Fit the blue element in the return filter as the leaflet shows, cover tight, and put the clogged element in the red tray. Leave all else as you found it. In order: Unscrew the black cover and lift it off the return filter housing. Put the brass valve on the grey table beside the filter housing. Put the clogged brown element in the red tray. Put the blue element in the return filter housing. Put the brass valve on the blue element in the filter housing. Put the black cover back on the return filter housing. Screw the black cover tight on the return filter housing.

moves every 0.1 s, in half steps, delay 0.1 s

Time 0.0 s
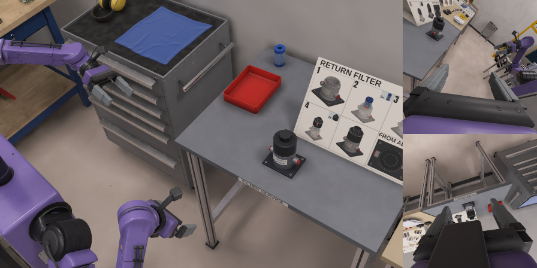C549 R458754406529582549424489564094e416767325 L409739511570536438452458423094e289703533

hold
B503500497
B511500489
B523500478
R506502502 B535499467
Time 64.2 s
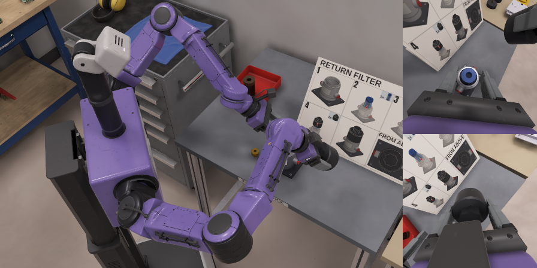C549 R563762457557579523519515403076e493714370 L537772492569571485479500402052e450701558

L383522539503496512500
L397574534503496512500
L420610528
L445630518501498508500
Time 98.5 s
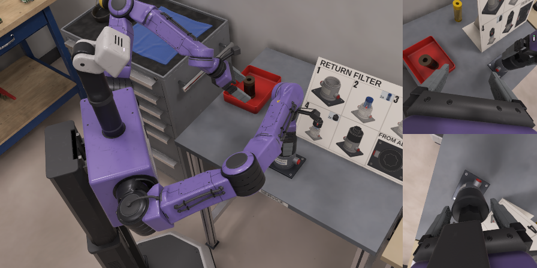C549 R540785491500600500497500600094e504721416 L510763534561579507511500401094e413700581

R475404488505484486500
R461416483510474479500
R453438478512466473500
R448462476514462469500
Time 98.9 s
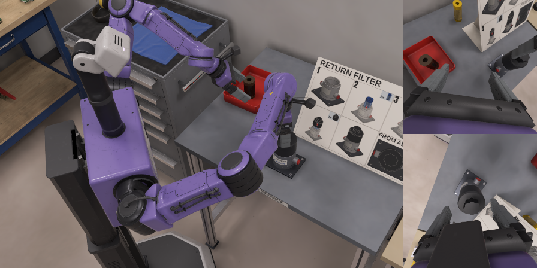C549 R536772489507600503489497599094e502714411 L510763534561579507511500401094e413700581

R446476476514460467500
R443482478514460467500
R443484478514460467500
R442484478514460467500
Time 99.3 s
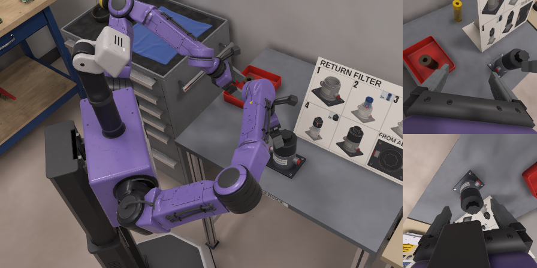C549 R528768486523596514468494594094e500710397 L510763534561579507511500401094e413700581

R442482478514460467500
R442482478514460467500
R441482480514462467500
R441482480514462469500
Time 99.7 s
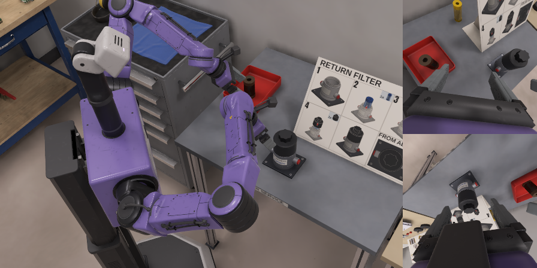C549 R519765482536588529445495584094e496709382 L510763534561579507511500401094e413700581

R443484482512464471500
R451486482510468475500
R461490487507476481500
R477494492
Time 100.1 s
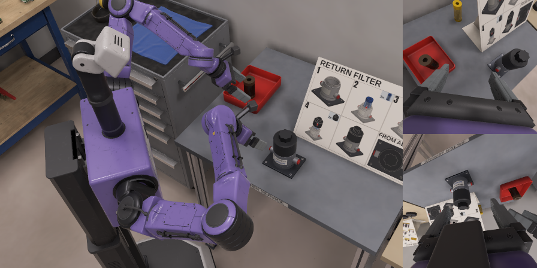C549 R511763479542581540432499573094e493710375 L510763534561579507511500401094e413700581

R488496497502492494500
hold
hold
hold
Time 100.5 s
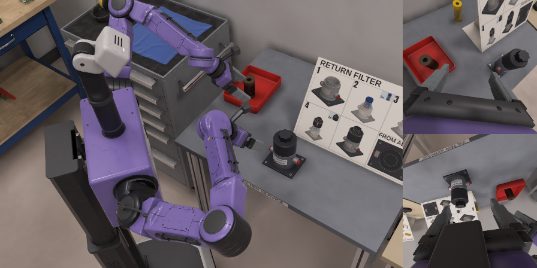C549 R509762479543579544429500570094e492711371 L510763534561579507511500401094e413700581

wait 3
R500502498
hold
R500502498
hold
hold
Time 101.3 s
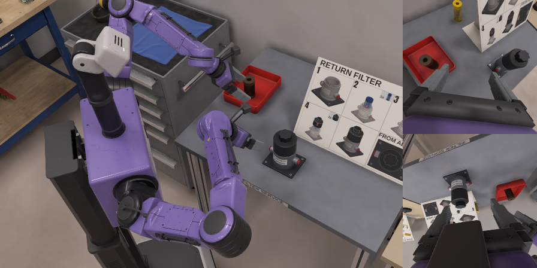C549 R509762478543579544429500570094e492711371 L510763534561579507511500401094e413700581

hold
hold
hold
hold
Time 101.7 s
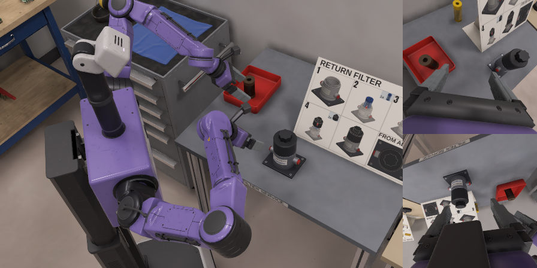C549 R509762478543579544429500570094e492711371 L510763534561579507511500401094e413700581

hold
hold
hold
hold
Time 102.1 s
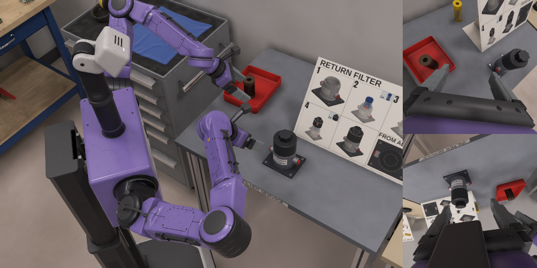C549 R509762478543579544429500570094e492711371 L510763534561579507511500401094e413700581

done
